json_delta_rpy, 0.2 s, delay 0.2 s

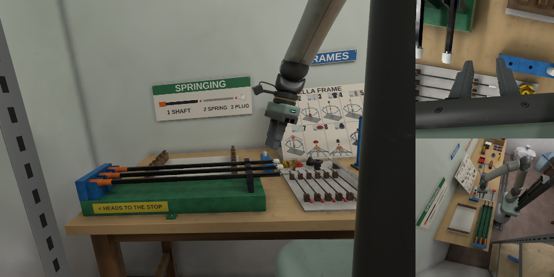R 419 169 114, -5 30 -95, 96 29 5, 30. Camera -229 264 289, 96 15 -22, 13 -99 -9

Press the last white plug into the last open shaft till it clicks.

{"arm": {"position": {"x": 33.7, "y": 9.1, "z": -0.8}, "rotation": {"roll": -11.1, "pitch": -4.4, "yaw": 5.4}, "grip": 0.29}}
